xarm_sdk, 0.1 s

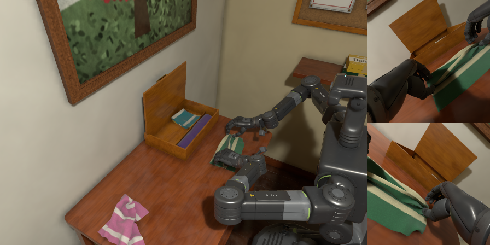R 529 -206 27, 43 8 -90, 89 15 44, 20, tips 15 29 124, 21 64 126, 4 64 126, -12 65 121, -28 67 110. L 492 8 29, 39 -21 -90, -89 16 -42, 20, tips 15 -29 124, 21 -65 125, 4 -64 125, -13 -64 122, -28 -67 109. Camera 237 894 982, 37 -69 -62, -88 -47 0
right.set_servo_cartesian([529.2, -206.4, 27.2, 154.1, -0.1, 99.8])
right.set_gripper_position(176)
right.move_thumb(14.9, 29.3, 124.2)
right.move_index(21.0, 64.3, 125.5)
right.move_middle(4.1, 64.1, 125.6)
right.move_ring(-12.4, 64.9, 121.4)
right.move_little(-27.7, 66.6, 109.6)
left.set_servo_cartesian([492.3, 8.2, 28.9, -154.9, -7.1, -103.5])
left.set_gripper_position(177)
left.move_thumb(14.8, -29.4, 124.1)
left.move_index(20.8, -64.6, 125.2)
left.move_middle(4.2, -64.3, 125.4)
left.move_ring(-12.5, -64.5, 121.8)
left.move_little(-27.7, -66.9, 109.1)

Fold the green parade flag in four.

right.set_servo_cartesian([529.5, -206.2, 27.6, 157.9, -0.3, 99.3])
right.set_gripper_position(92)
right.move_thumb(15.9, 39.3, 122.2)
right.move_index(21.1, 59.3, 124.5)
right.move_middle(4.1, 61.1, 124.6)
right.move_ring(-12.4, 58.3, 121.4)
right.move_little(-27.7, 61.2, 109.6)
left.set_servo_cartesian([493.0, 8.5, 27.4, -159.2, -6.3, -102.5])
left.set_gripper_position(111)
left.move_thumb(15.8, -37.4, 122.1)
left.move_index(20.8, -60.6, 124.2)
left.move_middle(4.2, -62.3, 124.4)
left.move_ring(-12.6, -59.8, 121.8)
left.move_little(-27.7, -61.4, 109.1)
